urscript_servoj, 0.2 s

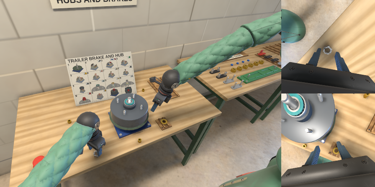R joints 139 13 -126 118 -63 44 47, 610 111 146, 20 16 -97, 62 -79 0, 56. L joints 117 87 -113 131 93 -92 -12, 524 467 47, 0 0 -100, 82 57 0, 46. Torso joints 495. Base. Camera 99 456 757, 68 -33 -66, -39 -92 6
servoj([2.4317, 0.2220, -2.1969, 2.0667, -1.1008, 0.7688, 0.8234]) # right
rq_move(126) # right
servoj([2.0501, 1.5222, -1.9794, 2.2890, 1.6271, -1.6058, -0.2046]) # left
rq_move(148) # left
set_torso([0.495])
set_base([0.000, 0.000, 0.0000])

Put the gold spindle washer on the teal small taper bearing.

servoj([2.4480, 0.1851, -2.2665, 2.0914, -1.0314, 0.7779, 1.0063]) # right
servoj([2.0493, 1.5220, -1.9802, 2.2886, 1.6261, -1.6048, -0.2051]) # left
set_base([0.000, 0.000, -0.0001])
